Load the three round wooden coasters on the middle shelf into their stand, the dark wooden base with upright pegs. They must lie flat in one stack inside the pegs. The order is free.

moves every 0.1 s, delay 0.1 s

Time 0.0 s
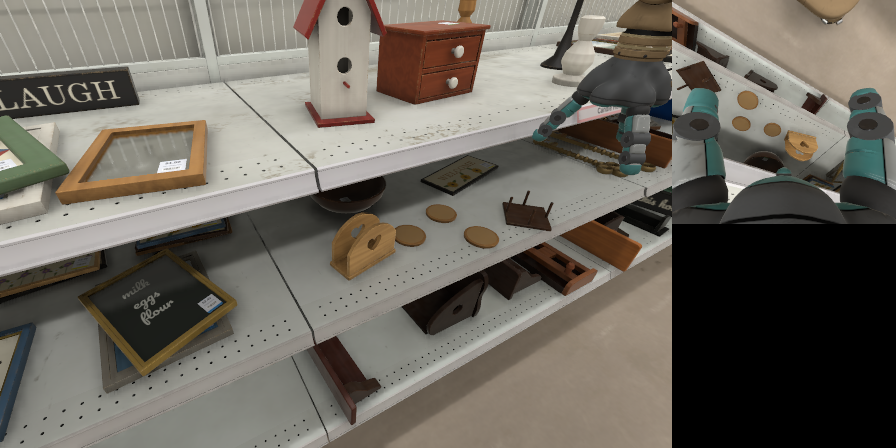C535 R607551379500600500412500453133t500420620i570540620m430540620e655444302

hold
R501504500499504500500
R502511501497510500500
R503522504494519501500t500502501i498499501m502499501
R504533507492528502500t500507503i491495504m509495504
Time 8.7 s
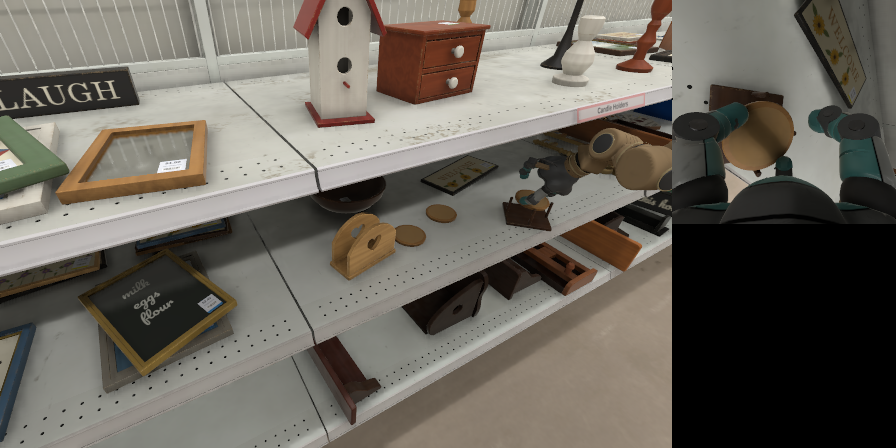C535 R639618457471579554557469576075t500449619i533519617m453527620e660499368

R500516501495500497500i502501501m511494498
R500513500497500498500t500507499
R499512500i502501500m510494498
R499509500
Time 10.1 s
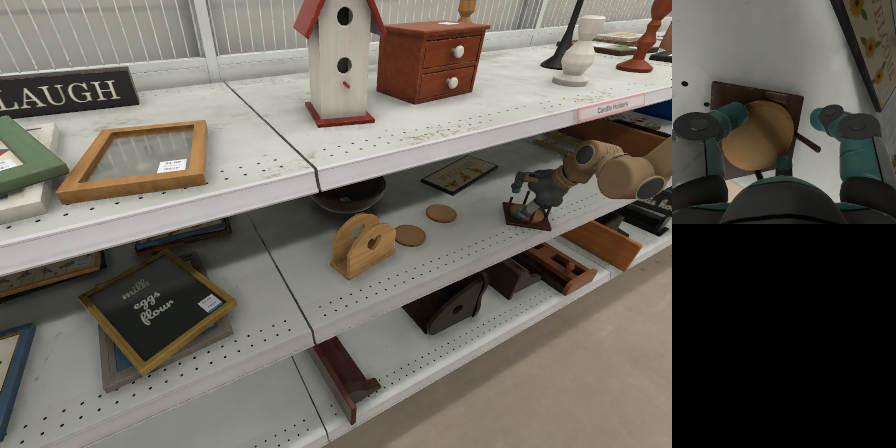C535 R639627457474584548556472578083t500446620i541524620m453527620e659505370

Rt500489499m491505499
Rt500496500
R500498500
R497491499t500498500i503502500m497502500
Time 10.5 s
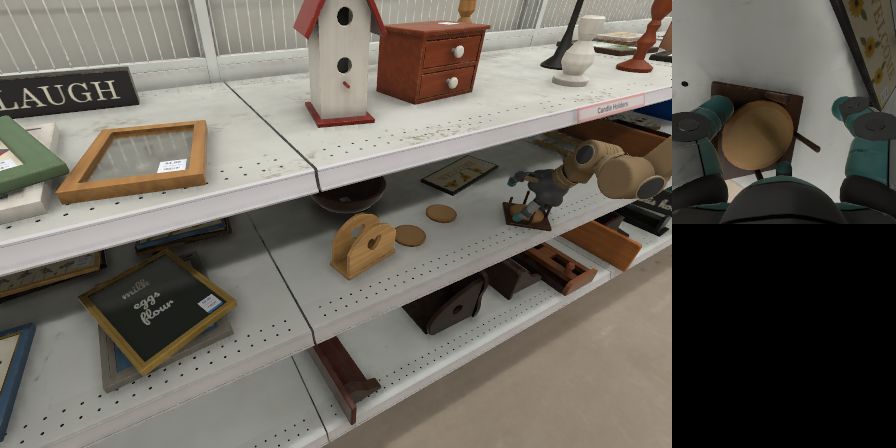C535 R639627457474584548556472578110t500434620i556532620m443533620e659505370

R491483498502500501500t500499500m498501500
R478476493504501503500t500496500i504503500m496502500
R465473488506502504500t500498500i502501500m499501500
R455477485506502503500t500496500i503502500m497502500
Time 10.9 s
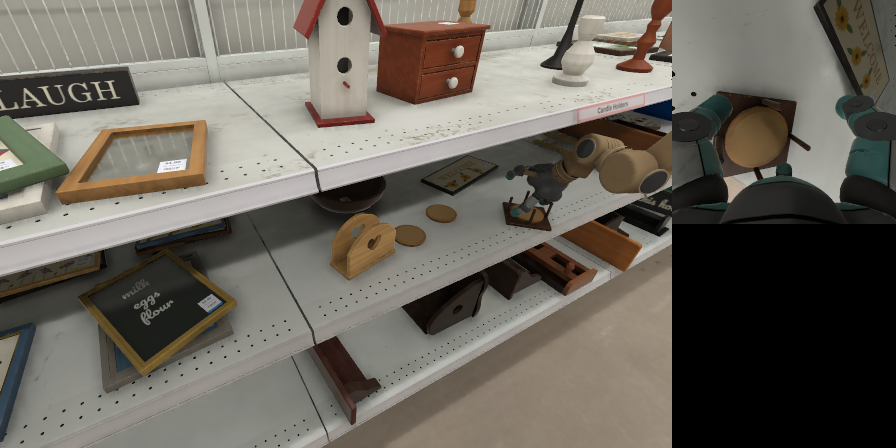C535 R632619455472581552558471576116t500431620i559534620m441534620e654498367

R450485486506501503500t500498500
R447494490505501503500
R447501496505500503500
R446507502505499502500
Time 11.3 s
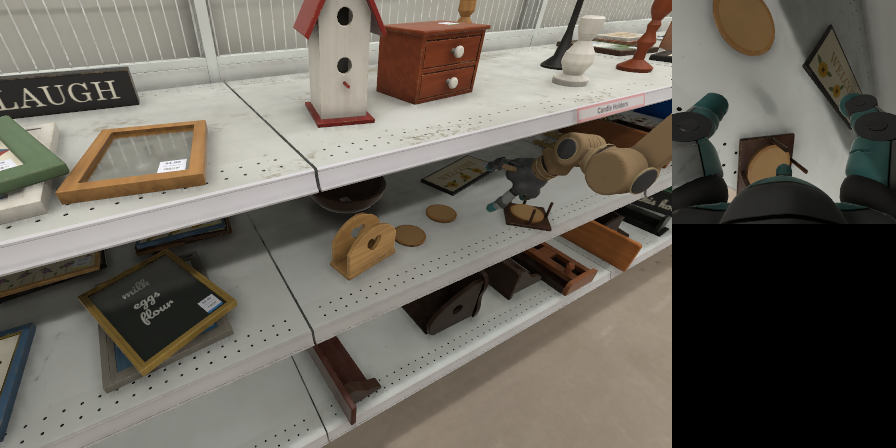C535 R611614451470575559560467573121t500429620i561535620m438536620e642497363

R447510508504499502500
R448512512503498502500
R452513513503498502500
R464511511503498502500
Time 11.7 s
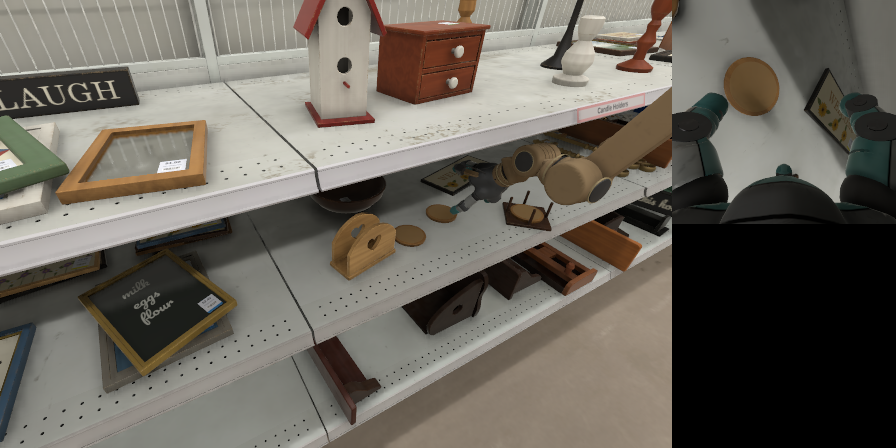C535 R589619455467571562560465572121t500429620i562536620m438536620e631507363

R478506507
R490503503
R495501501
hold
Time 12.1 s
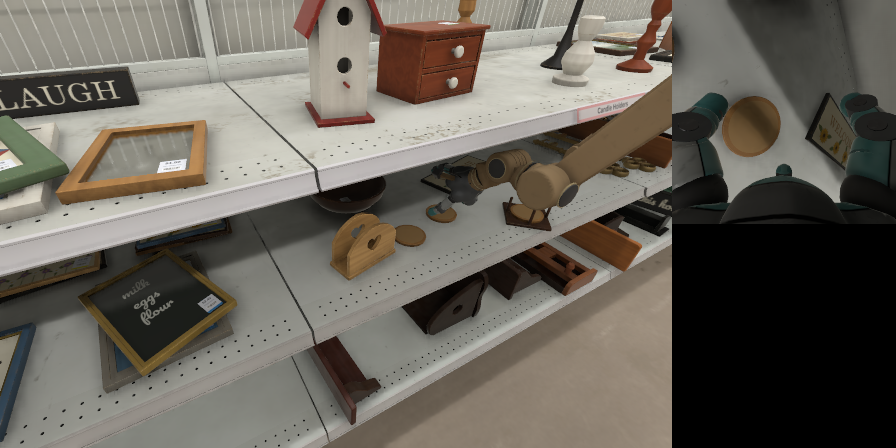C535 R580621458466570563560464572121t500429620i562536620m438536620e628511363

hold
hold
hold
R499506503t500501500i499499500m501499500
R498513505499500499500t500503501i496498501m503498501
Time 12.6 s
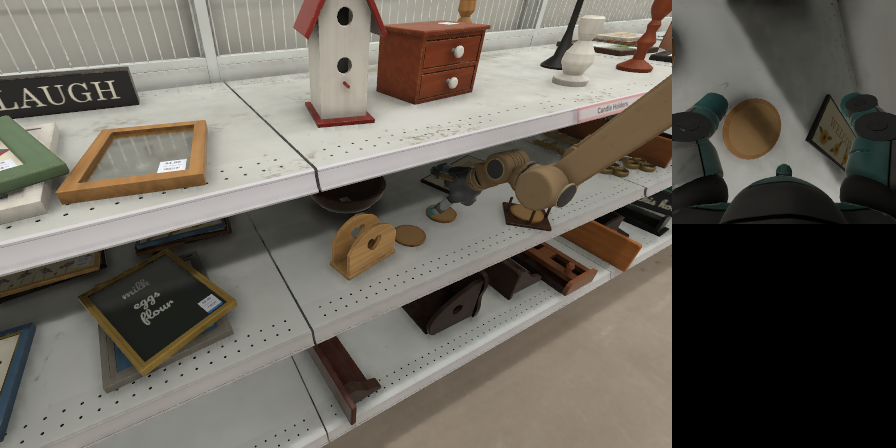C535 R580622458466570563559464572121t500429620i561535620m439536620e628512363

R498515505498500499500t500501500i499500500m501500500
R498512503498500499500t500504500i497498500m503498500
R499508502
R499506501t500504500i497498500m503498500
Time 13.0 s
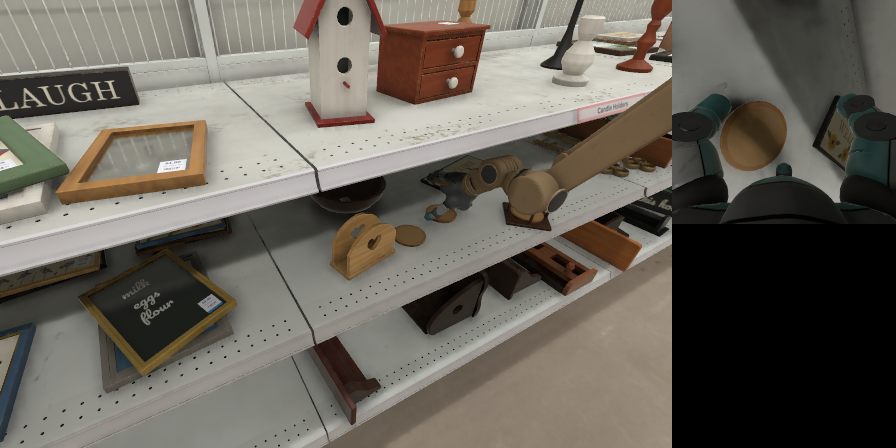C535 R579628460467572561559465573114t500433620i558534620m442534620e628518364

R500503500t500504500i497498500m503498500
R501501499i496498500m504498500
Rt500500499i500500499m500500499
Rt500502500i498499500m502499500
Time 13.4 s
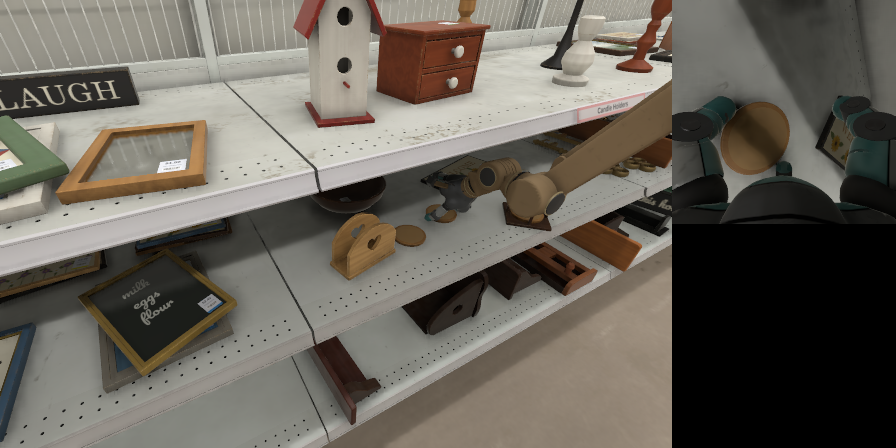C535 R579629460467572561559465573107t500436620i555532620m444532620e627519364

Rt500506500i496497500m504498500
Rt500509500i492496500m508496500
Rt500511500i490494500m510494500
Rt500510500i490494500m510494500
Rt500504500i495497500m505497500
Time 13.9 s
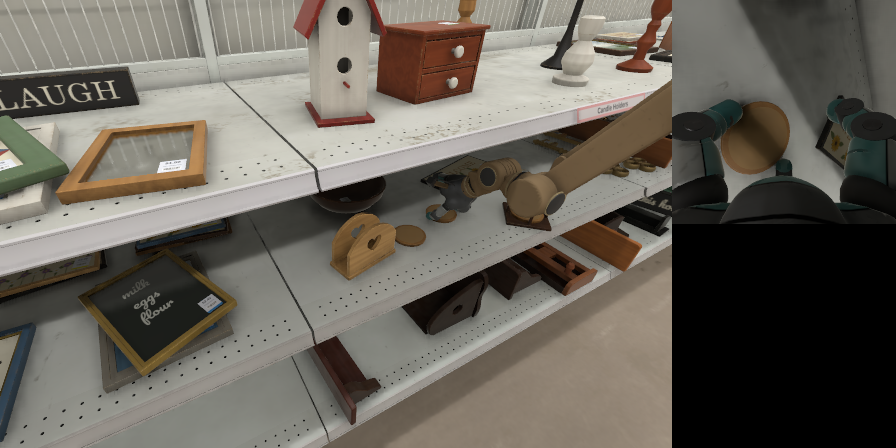C535 R579629460467572561559465573089t500446620i548528620m452528620e628518364

Rt500509498i489494498m511494498
Rt500513497i485491496m517490496
hold
hold
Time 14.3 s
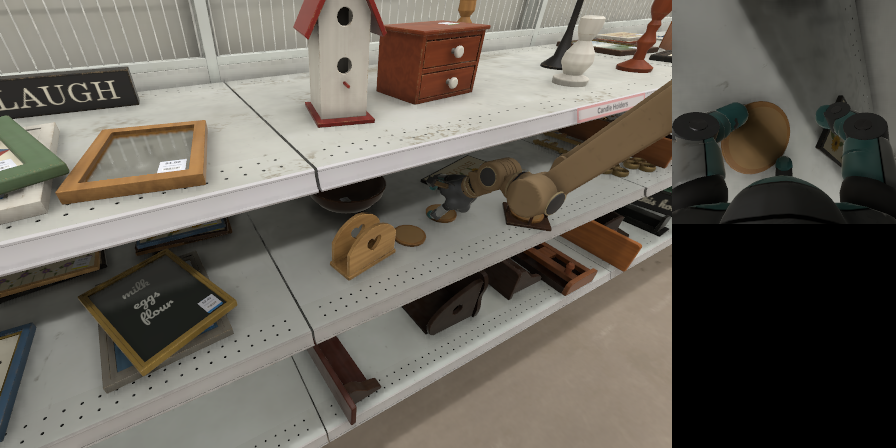C535 R579629460467572561559465573076t500448619i535520618m454527620e628519364

Ri497498500
Rt500511498i501501501m515492497
Rt500509499i504502502m513493498
Rt500507499i506503502m511494498
Rt500506499i506504501m508495498
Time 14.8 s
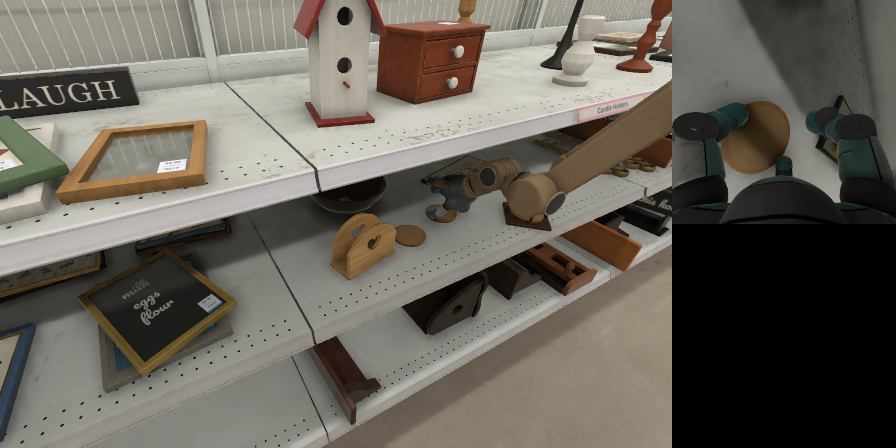C535 R579629460467572561559465573074t500448619i532519618m454527620e628519364

R504496499t500505499i505503501m508495499
R510491498t500506499i502501500m509495498
R519485497t500509499i497499500m512493498
R527481496t500511498i494497498m515491497
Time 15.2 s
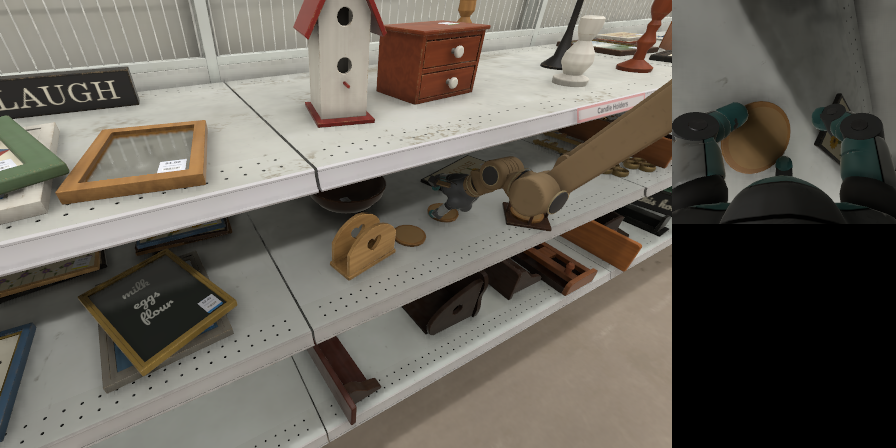C535 R582626459467572561559465573078t500448619i537521618m454527620e630514364

R537478495t500512498
R543476494501501500500t500511498
R548478494t500510498i501500500m513492497
R549481494t500508499i503502501m512493498
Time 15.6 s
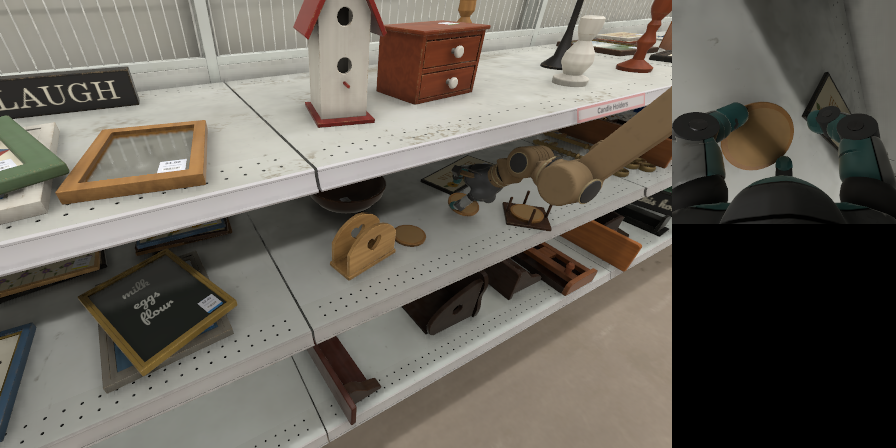C535 R598617457467571562559464572074t500449619i532519617m454527620e639502364

R551486496i504502502m511494498
R551489497499500500500t500507499i504502501m510494498
R552493500497500499500
R551496502496500498500
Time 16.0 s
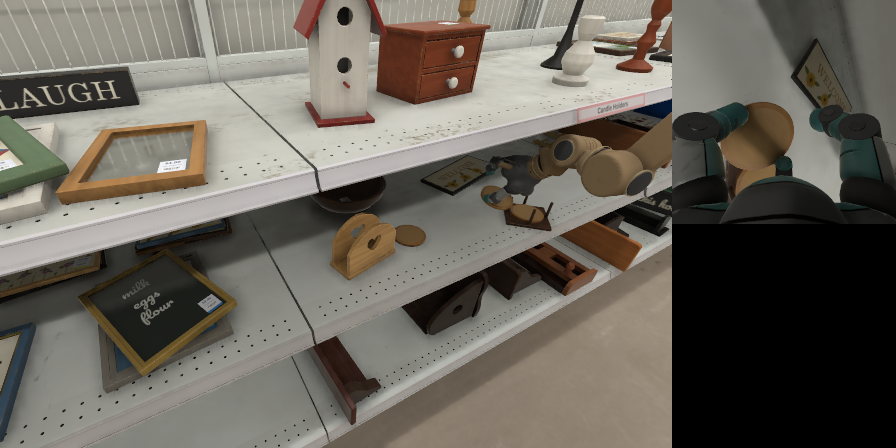C535 R619612455467571562559465572077t500449619i536521618m454527620e651495365

R544500504496500497500t500508499i499499500m512493498
R535502505496500497500t500509498i497498499m513492497
R524503505496500498500t500510498
R515502503497500499500
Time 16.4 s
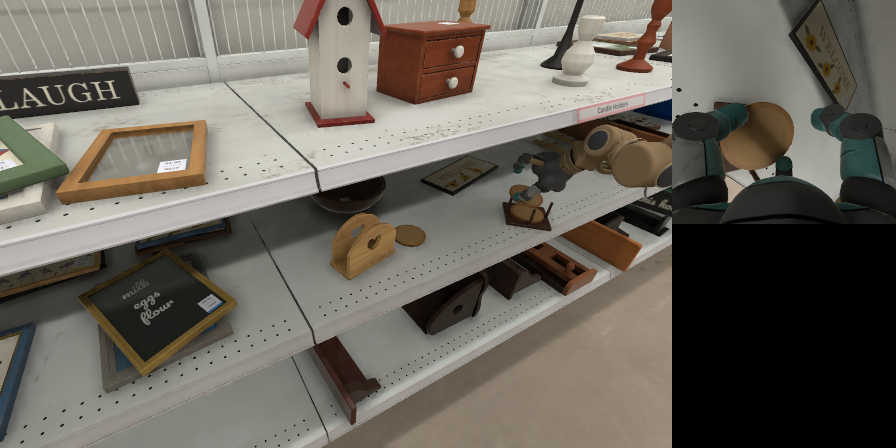C535 R637612456469576557558467575076t500449619i535520618m454527620e659494366

R507501501t500509499
R503501501499500499500i500500501m512493498
hold
Rt500508499i502501501m511494498
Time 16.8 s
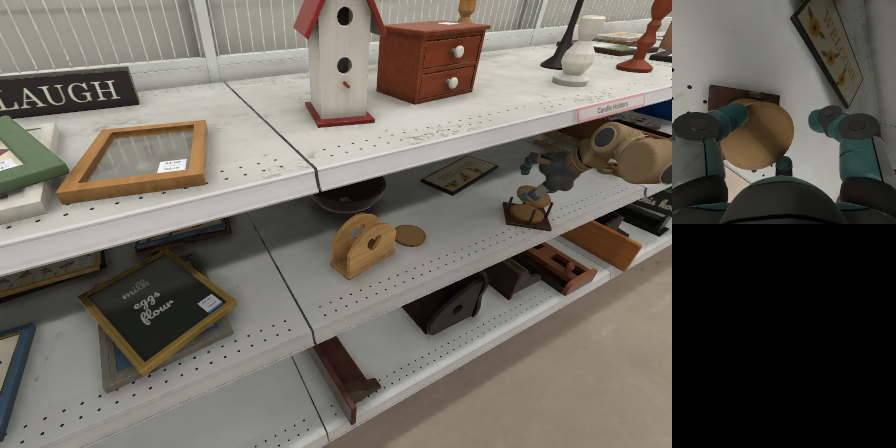C535 R639613457470578555557469576075t500449619i534520618m454527620e660495366

R500499500t500507499m510494498
Ri503502500m509495498
R500500500t500506499m509495499
R500506499
R499512500498500499500t500508499i499499500m511494498
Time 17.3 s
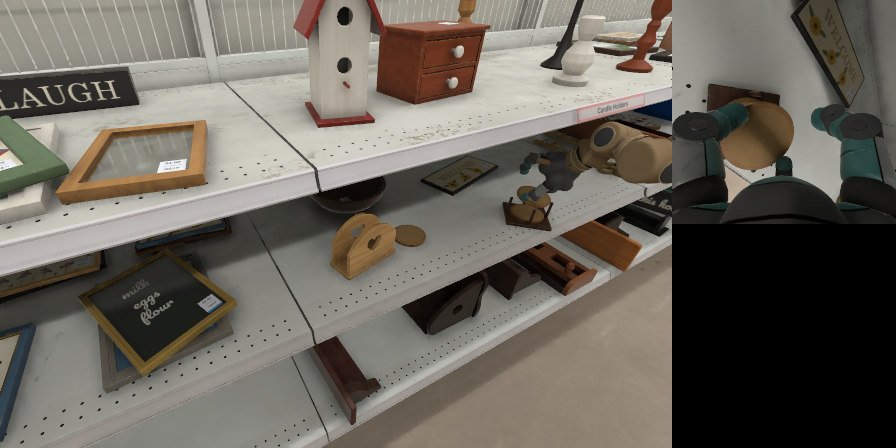C535 R639614457470578555558469576077t500449619i537521618m454527620e660495366

R498516501494500496500t500509498i497498499m513493497
R498517502491500494500t500510498i496498499m514492497
R498518503491500495500
R499517502492500496500t500509499i499499500m513493498
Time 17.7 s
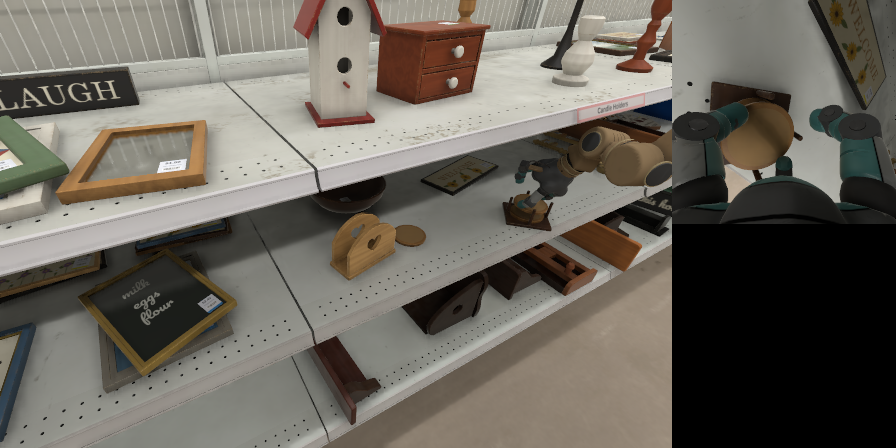C535 R639621458475585546556473579075t500449619i534520618m454527620e659501368

R499513501i501500501m512493498
R500507500t500508499i502501501m511494498
R500502500t500507499i503501501m510494498
Rt500506499m509495498
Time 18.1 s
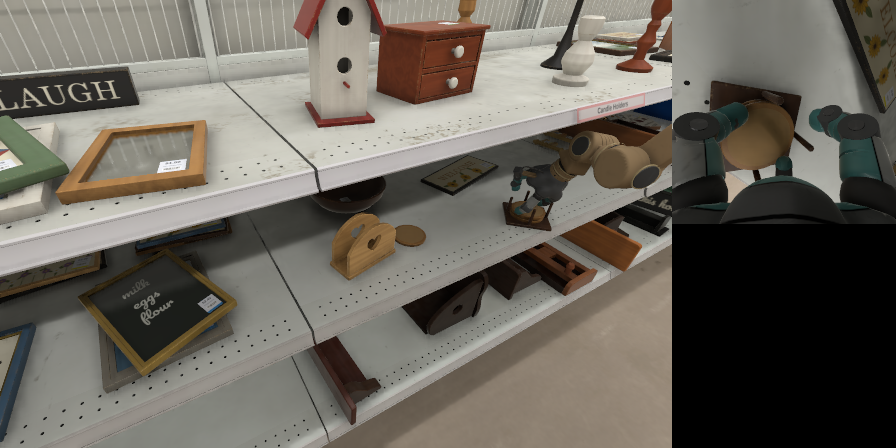C535 R639625458477587543555475580076t500449620i535520618m454527620e658504369

Ri503501500
hold
Rm509495499
Rt500501500i505503501m504497500
Rt500493501i513508502m496502501
Rt500487500i518510501m490506500
R500499500t500486500i516509500m489507500
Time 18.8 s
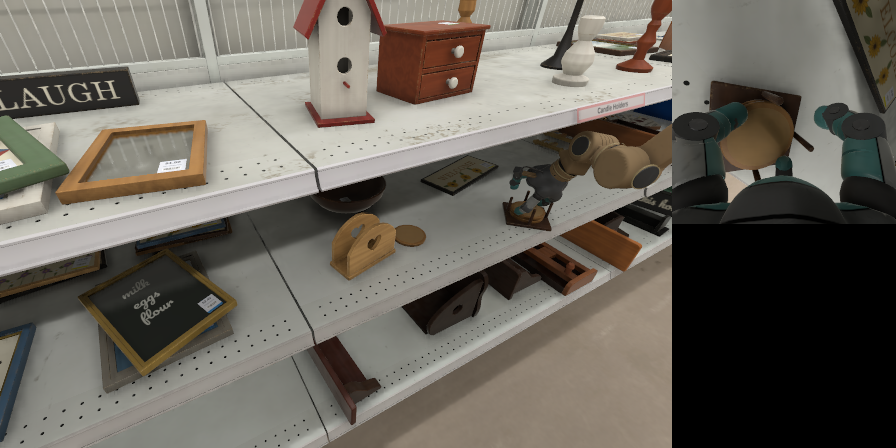C535 R638625458477587543555475580086t500445620i544525620m453527620e658504369

Rm492505499
hold
R500498499m497501499
R498493497502498501500t500498500i503502500m497502500
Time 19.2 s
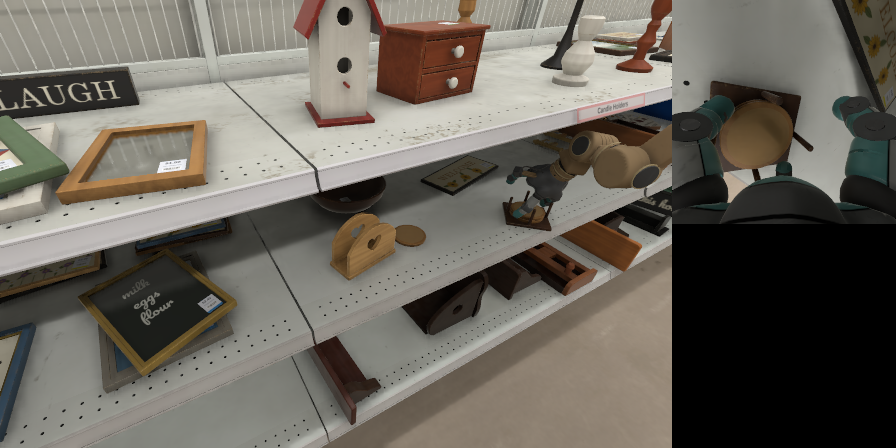C535 R638625458477587543555475580110t500434620i556533620m444533620e658504369

R494487494504495502500
R482483486506491504500t500496500i504502500m496502500
R468482479507488505500t500498500i502501500m498501500
R458487475507488505500t500497500i503502500m498501500
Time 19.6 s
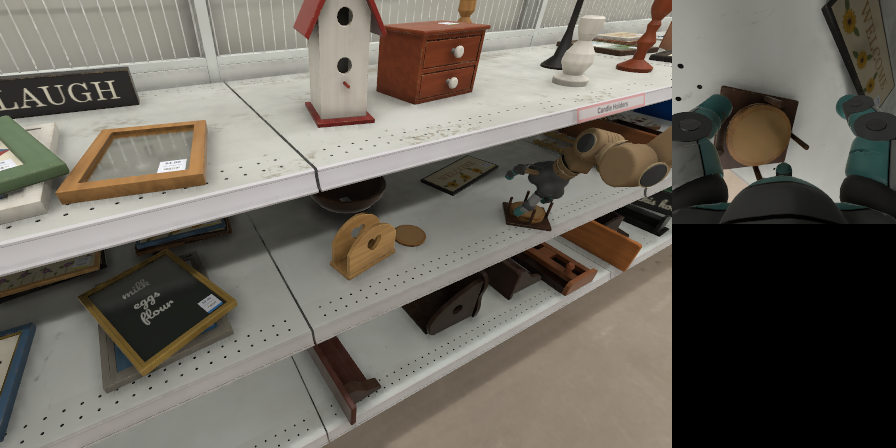C535 R633619454469583546549472583117t500431620i560534620m440535620e656498367

R454493476506488505500
R452498479504488505500
R452500482503488504500
R451501484503488504500
